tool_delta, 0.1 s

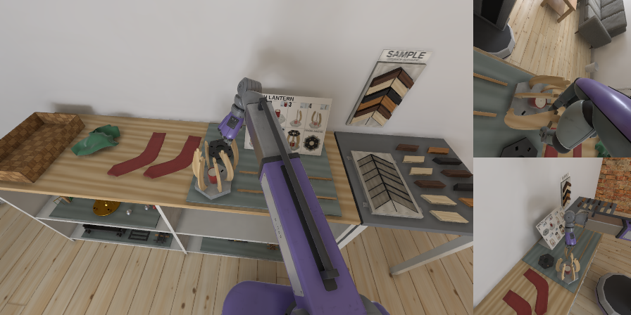R -19 589 612, -7 92 39, -56 29 -78, 8, tips 14 27 122, 16 67 123, 7 32 72, -8 29 65, -17 31 58. Base. Head 7 49. Camera 852, 0 75 66, 100 0 0

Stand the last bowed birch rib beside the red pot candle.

R478517507501499499492t501509498i501491499m500500498r500500499l501500500
